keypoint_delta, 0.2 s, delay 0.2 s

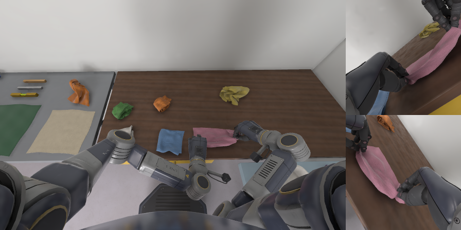R 302 611 272, 0 99 15, -49 -13 86, 0, tips 16 43 124, 23 53 127, 6 49 126, -13 47 122, -27 49 110. L 127 644 253, 8 85 52, -11 52 -85, 0, tips 14 -42 124, 21 -53 126, 5 -50 125, -13 -47 122, -28 -49 109. Base. Head 0 57. Camera 1470, 0 84 54, 100 0 0

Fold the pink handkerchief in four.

R500500500500500500500500500t504538477i496475487m499488493r500501500l500500500 L502501500499500502499499502t506462478i498525488m499509495r500500500l500500500 B500500500
